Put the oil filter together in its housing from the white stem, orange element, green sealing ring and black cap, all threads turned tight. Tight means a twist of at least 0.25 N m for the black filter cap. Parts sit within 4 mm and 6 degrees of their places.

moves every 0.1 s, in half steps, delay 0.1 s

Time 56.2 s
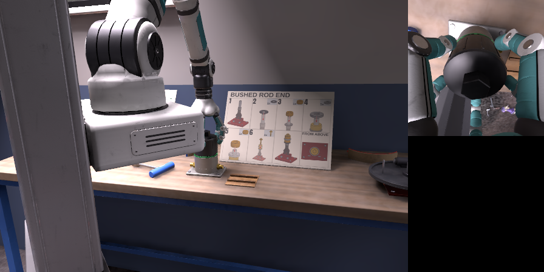C515 R498581540500600500552500414091t500446647i551483647m531543647r468544647l448483647e480443474

R498498497500392500500
R499498498500392500500
R499498498500392500500
R500498497500392500500
R499498496498392501500
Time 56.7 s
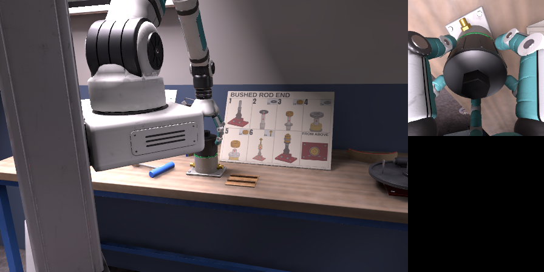C515 R498581540500600500600500498092t500446647i551483647m532544647r468544647l448483647e479443473

R499498496498392501500
R499498498500392500500
R499498498500392500500
R498496497500392500500
R500498497500392500500
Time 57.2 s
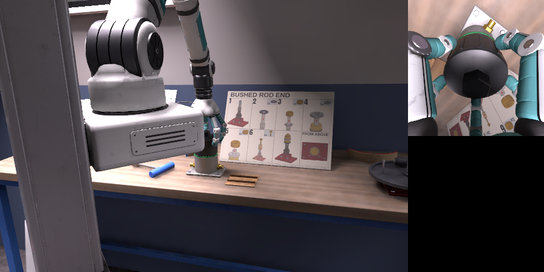C515 R498581540500600500555500583092t500446647i551483647m532544647r468544647l448483647e480443474

R500498497500392500500
R500498497500392500500
R498496497500392500500
R498498497500392500500
R499498498500392500500
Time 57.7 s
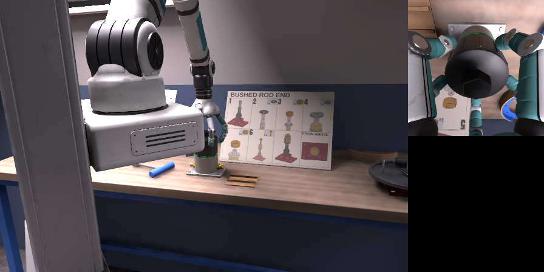C515 R498581540500600500459500591092t500446647i551483647m532544647r468544647l448483647e480443474

R500498497500394500500
R500498497500394500500
R498498497500392500500
R498498497500392500500
R499496498500392500500
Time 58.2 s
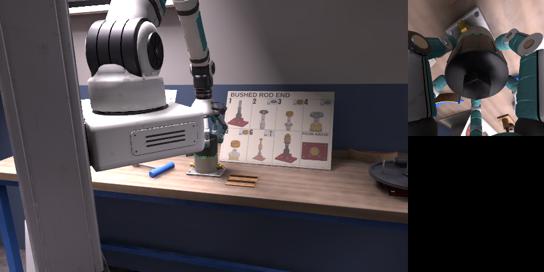C515 R498581540500600500403500525092t500446647i551483647m532544647r468544647l448483647e480443474

R500496497500392500500
R500498497500392500500
R499498496500396500500
R499498498500410500500
R499498498501430502500
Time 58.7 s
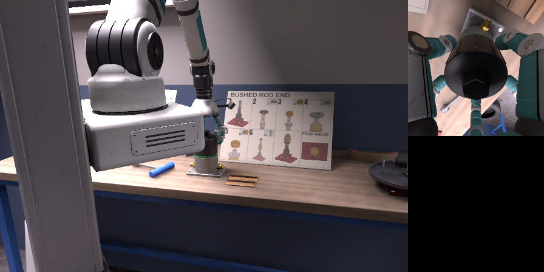C515 R498581540500600500432500426092t500446647i551483647m532544647r468544647l448483647e480443474

R500498497501460502500
hold
hold
R498498497
hold
hold
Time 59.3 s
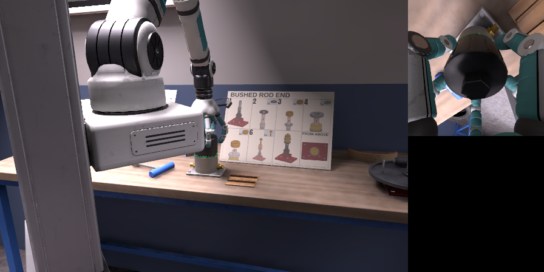C515 R498581540500600500453500412092t500446647i551483647m532544647r468544647l448483647e480443473

hold
R499500496
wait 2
R499498498
hold
Rt500503500i497502500m498497500r502497500l503501500
R500498497500502500500t500505500i495502500m497496500r503496500l505502500
R500498497500506500500t500505500m497496500r503496500
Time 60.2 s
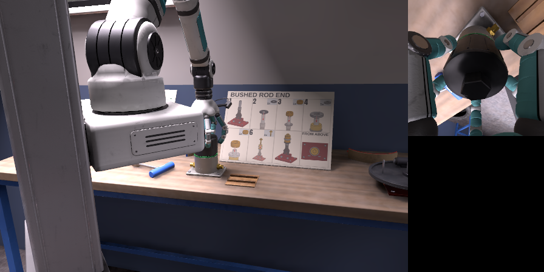C515 R498581540500600500452500412089t500447647i550484647m531543647r469543647l449483647e480443474

R500498497500512500500t500505500i495502500m497496500r503496500l505502500
R499498498500526500500t500501500i495502500m497496500r499500500l501500500
R499498498500546500500t500502499i497501499m498497499r502497499l503501499
R498498497502570499500t500507499i490503498m494491498r506490498l511503498
R498498497502590499500t500513497i483505495m489485496r511484496l518506496
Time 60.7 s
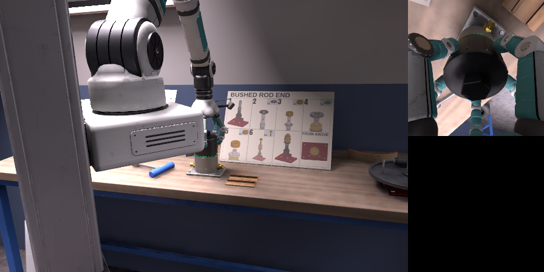C515 R498581540500600500430500428084t500451646i546485647m529540647r471541646l452485647e480443474

R499496498500600500500t500514497i481506495m488484495r512483495l520506495
R500496497500602500500
R500496497500604500500t500514497m488485495
R500496497500604500500i481506495
R500496497500604500500
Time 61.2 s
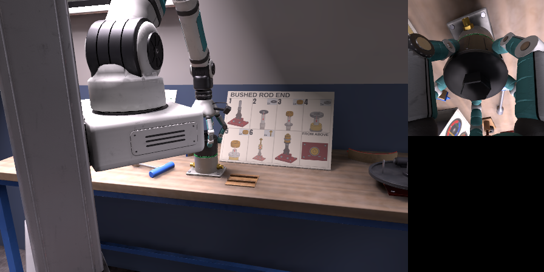C515 R498582540500600500400500503081t500452646i545485647m529539646r472540646l453485646e480443474

R499496498500604500500
R500496497500604500500
R502496499500604500500
R502496499500604500500
R500496497500604500500
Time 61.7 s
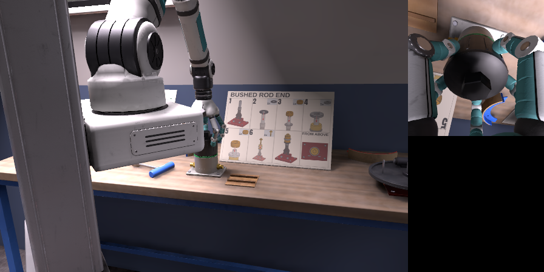C515 R498582540500600500454500589081t500452646i546485647m529539646r472540646l453485646e480443474

R500496497500604500500
R500496497500604500500
R500496497500604500500
R500494497500604500500m486485495r510483495
R502494496500604500500
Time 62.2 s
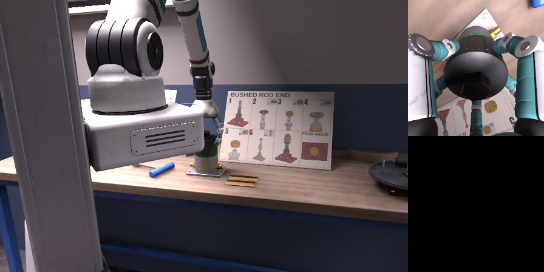C515 R498582540500600500547500588081t500452646i546485647m529539646r472540646l453485646e480443474

R502494496500604500500
R502494496500604500500
R502494496500604500500
R502494496500604500500
R501494494500604500500
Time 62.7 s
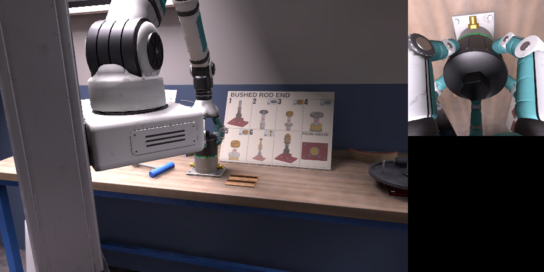C515 R498582540500600500599500511081t500452647i546485647m528539646r472540646l453485646e480443474

R499494496500604500500
R499494496500604500500
R499494496500604500500
R499494496499604498500
R499494496499604498500
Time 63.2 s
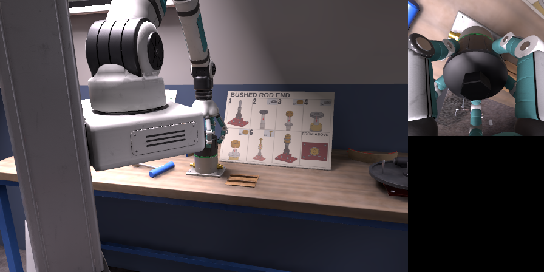C515 R498582540500600500565500424081t500452647i545485647m528539646r471540646l453485646e480443474

R499494496500598500500
R499494496500584500500
R499494496500564500500
R499494496500534500500
hold
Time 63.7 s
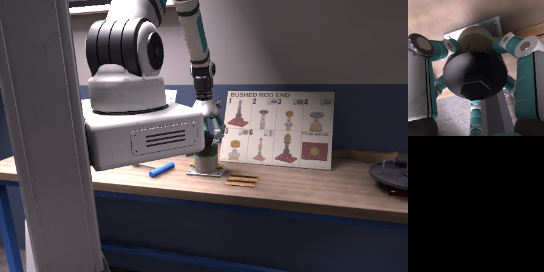C515 R498582540500600500500500400081t500452647i545485647m528539646r471540646l453484647e480443474

hold
Rt500512497i483505496m489487496r510486496l517506496
R499492498500496500500t500506499i492502499m495494499r505493499l508503499
Rt500499500i500500501m500500501r500500501l500500501
R498494497500496500500i501500500m500501500r500501500l499500500
R498494497500492500500t500499500
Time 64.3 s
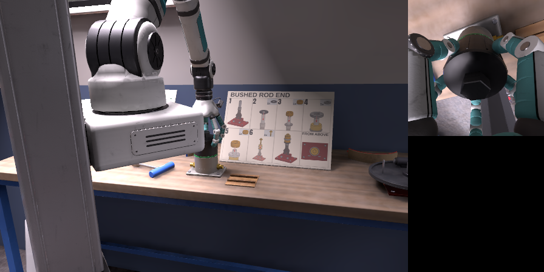C515 R498582540500600500496500400083t500451647i546485647m529540647r471540647l452484647e480443474

R500496497500482500500i500500499m500500499r500500499l499500499
R500498497500458500500t500499500i501499500m501501500r499501500l498500500
R499498498500432500500t500496500i505498500m503504500r497504500l496499500
R498498497500412500500t500495500m503503500
R499498496500400500500t500497500i503499500
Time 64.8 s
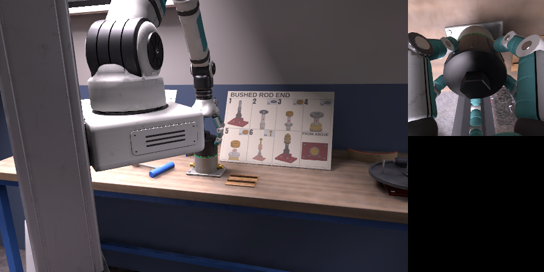C515 R498581540500600500527500404087t500448647i549484647m530542647r469542647l450483647e480443474

R499498496500394500500r500501500l499500500
R500498497500394500500
R499498498500394500500
R499498498501392502500
R499498498501392502500
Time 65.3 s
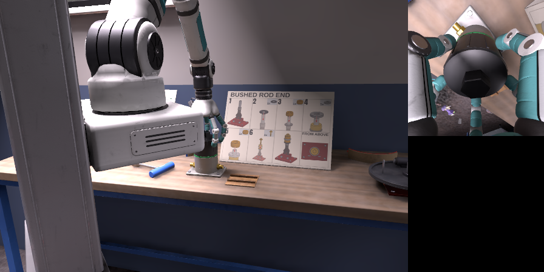C515 R498582540500600500594499467093t500445647i552483647m532544647r468545647l448483647e480443474

R500496497500394500500
R499496496500394500500
R498498497500394500500
R500498497500394500500
R500498497500394500500
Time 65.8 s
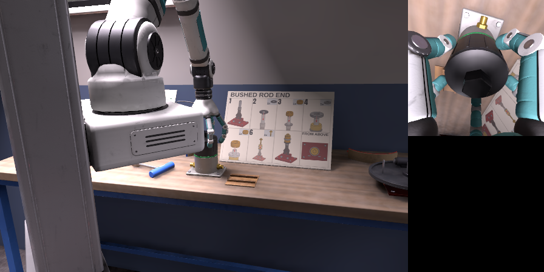C515 R498581540500600500579500561093t500445647i552483647m532544647r468545647l448483647e480443474

R500498497500400500500
R499498498500416500500
R499498498500442500500
R498498497500472500500
hold
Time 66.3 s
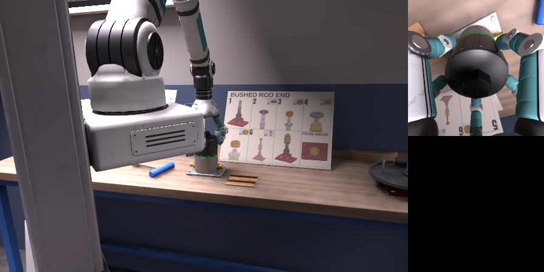C515 R498581540500600500510500599093t500445647i552483647m532544647r468545647l448483647e480443474

hold
R500498497500502500500t500502500i499500500m499499500r500499500l501500500
R500500497500504500500t500505500i495501500m497496500r503496500l505501500
R499500498500510500500t500505500
R499500498500516500500t500505500i495502500m497496500r503496500l505502500
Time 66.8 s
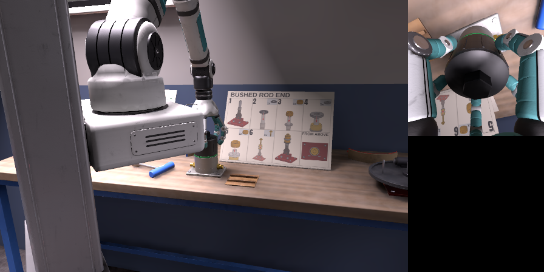C515 R498582540500600500508500600091t500447647i551483647m531543647r468544647l449483647e480443474

R500500497502536499500t500505500i495502500m497496500r503496500l505502500
R500498497502558499500t500501500i500501500m499500500r503496500l505502500
R500498497500582500500t500501500i498501500m499499500r500499500l501501500
R500498497500598500500t500506498i491504498m494493498r504493498l508503498
R499498498500606500500t500512497i483506495m489486496r509487496l515505496
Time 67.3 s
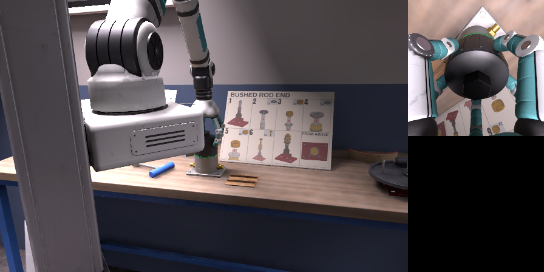C515 R498582540500600500557500582084t500450647i548484647m530541647r471540647l453485647e480443474

R499498498502608499500t500516496i478508494m486483494r511483495l519506494
R500498497502608499500i480507495m487483495l519506495
R500496497502608499500m488484495
R500496497500608500500t500514497r512485495
R500496497500606500500i481508495
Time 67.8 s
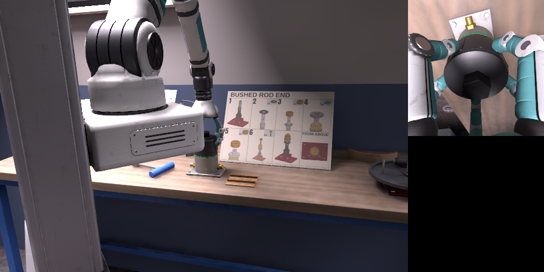C515 R498582540500600500600500507081t500451646i546484646m529539646r472539646l454485647e480443474

R500496497502606499500
R500496497502604499500
R500496497500590500500
R500496497500570500500
R500496497502542499500i482513495m484487495r507482495l520500495
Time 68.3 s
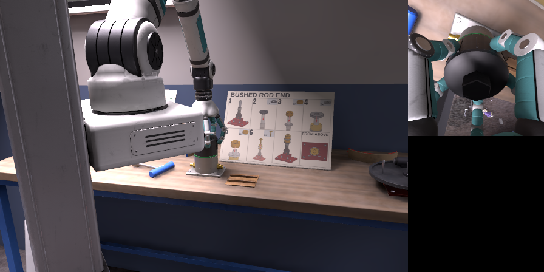C515 R498582540499600500560500420081t500452646i545480646m533536646r476542646l453490646e480443474

Ri484517495m480490495r503479495l522496495
R500496497499508498500i485519495m478491495r501477496l523492495
Ri486520495m477492495r500477496l523491495
hold
Rm477493495r501477495l524491494
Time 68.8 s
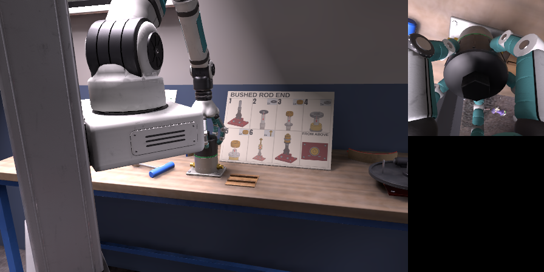C515 R498582540500600500553500415081t500452646i545483646m533536646r476542646l453490646e480443474

hold
Rt500507499i492506498m491494498r503490498l512499498
R499494496t500501500i500499500m501500500r501500500l500501500
R499492496t500499500r500501500
R500492497i501500500m500501500l499500500
R500492497t500500499m499501500r499500500l500499500
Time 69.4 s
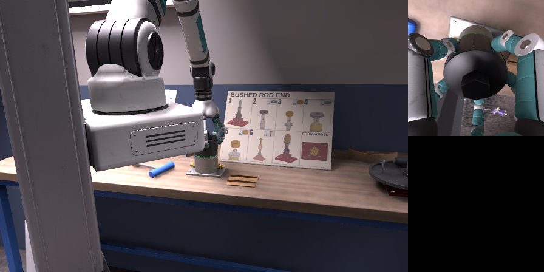C515 R498582540500600500552500415084t500450647i547482647m534536646r476543646l451490647e480443474

R500492497t500500499i501501500m500501500r499501500l499499500
R499488498t500496500i505499500m502505500r496504500l496497500
R499482498t500492500i508499500m503508500r492505500l492494500
R498466497t500489500i511498500m503511500r490506500l491493500
R499444496t500489500i511498500m504512500r491507500l491493500
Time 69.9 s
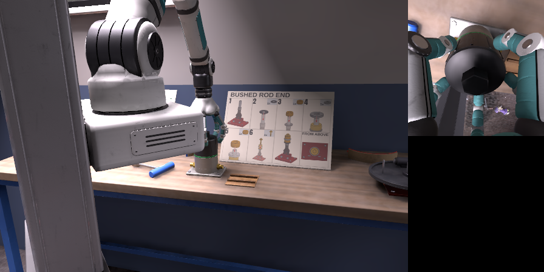C515 R498580540500600500550500413092t500445646i551482647m535541647r472546646l447487647e479442473

R500424497t500493500r494505500
R500414497t500497500m502505500
R499420498r498501500
R499434498m500501500
R499458498
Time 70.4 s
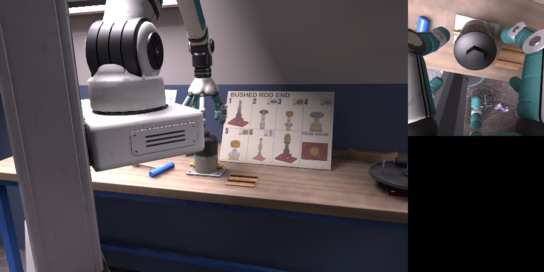C515 R498561540500600500550500413113t500435646i561480647m538552647r463552647l438480647e477433464

R499480498
hold
hold
hold
hold
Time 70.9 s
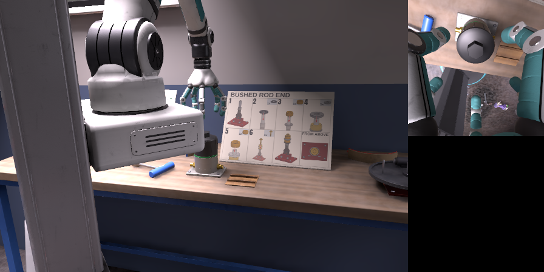C515 R498556540500600500550500413113t500435646i561480647m538552647r462552647l438480647e476431462

hold
hold
hold
hold
hold
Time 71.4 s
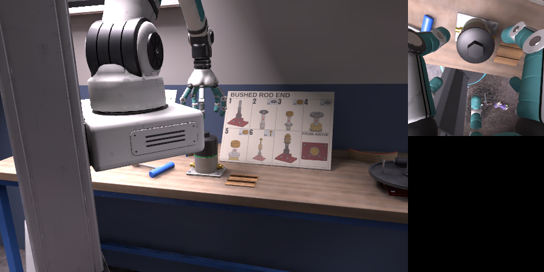C515 R498556540500600500550500413113t500435646i561480647m538552647r462552647l438480647e476431462

hold
hold
hold
hold
hold
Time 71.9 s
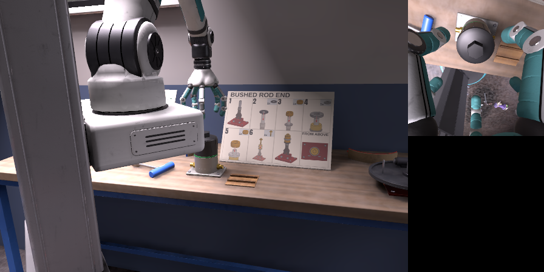C515 R498556540500600500550499413113t500435646i561480647m538552647r462552647l438480647e476431462

done
